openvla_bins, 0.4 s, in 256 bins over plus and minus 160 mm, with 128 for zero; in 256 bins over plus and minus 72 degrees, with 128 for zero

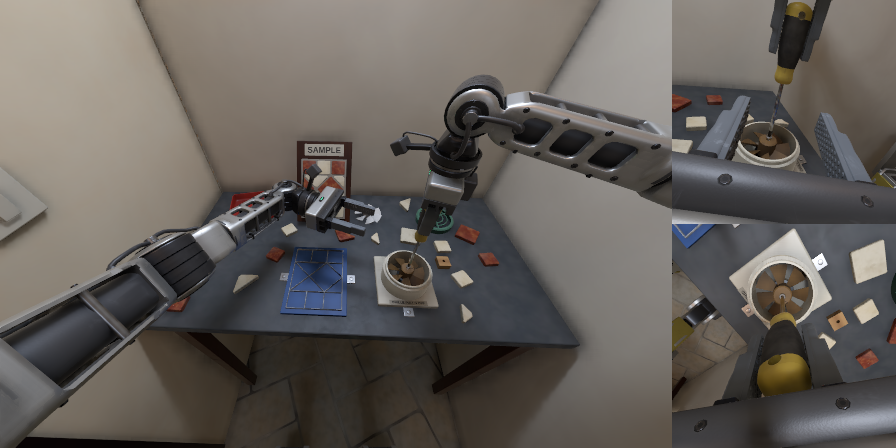R 176 -4 435, 0 69 72, 38 -67 64, 33. L 64 -9 499, 91 29 -28, -40 65 -65, 60. Base. Head 0 45. Camera 526, 0 -71 -71

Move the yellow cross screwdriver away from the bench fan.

128 128 128 128 65 65 0 128 128 128 128 128 128 140 128 128 128 128 128
